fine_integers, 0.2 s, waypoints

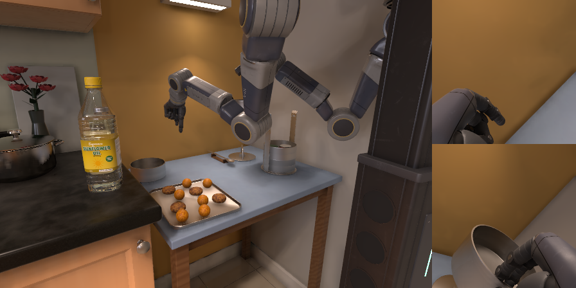R 516 10 307, 38 -8 -92, 90 -20 39, 0, tips 15 42 123, 23 53 125, 6 53 125, -10 42 56, -22 42 51. L 600 300 213, 17 0 -98, -98 0 -17, 41, tips 15 -8 125, 15 -85 126, 6 -44 74, -10 -40 66, -22 -39 60. Base. Camera -395 501 403, 91 -33 -26, -35 -94 0
51632,982,30703,21921,17572,3559,0,1526,4185,12265,2340,5286,12515,592,5279,12505,-975,4227,5589,-2212,4197,5068,59951,30020,21291,-21352,21275,-1875,4105,1495,-843,12493,1481,-8531,12558,649,-4366,7380,-982,-4050,6572,-2159,-3894,5982,0,0,0

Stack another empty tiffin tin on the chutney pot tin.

48841,-2873,33652,22702,16178,3356,18,2390,8652,8985,1638,2634,10994,411,2780,10712,-984,4243,5579,-2151,4118,5121,59952,30045,21285,-21354,21274,-1879,4150,1490,-860,12494,1475,-8610,12555,650,-4367,7390,-983,-4053,6588,-2138,-3895,5984,-16,-2,1
